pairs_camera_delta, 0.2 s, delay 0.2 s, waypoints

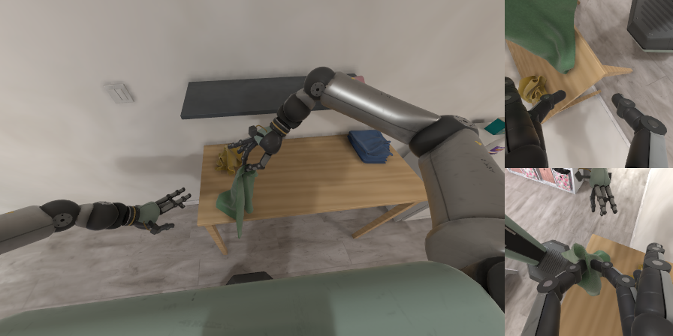R -17 -10 561, -61 68 40, -52 -73 45, 1, tips 0 -10 146, 23 88 141, 0 9 148, -23 78 145. L -298 187 655, 51 24 83, -49 87 5, 69, tips 0 44 145, 23 -103 129, 0 -42 146, -23 -103 129. Base. Head -6 52. Camera 765, 0 -61 -79

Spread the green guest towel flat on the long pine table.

R: position x=+0 y=-23 z=-27 rotation rx=-4.5 ry=-3.2 rz=+3.1 grip=-1 thumb thumb_x=+0 thumb_y=+28 thumb_z=-17 index index_x=+0 index_y=+1 index_z=-1 middle middle_x=+0 middle_y=-41 middle_z=-29 ring ring_x=+0 ring_y=+0 ring_z=+0 | L: position x=+0 y=+0 z=+0 grip=+1 thumb thumb_x=+0 thumb_y=+0 thumb_z=+0 index index_x=+0 index_y=+0 index_z=+0 middle middle_x=+0 middle_y=+0 middle_z=+0 ring ring_x=+0 ring_y=+1 ring_z=+0 | base forward=+0 left=+0 turn_left=+0.0 | head pan=+0.1 tilt=-0.1
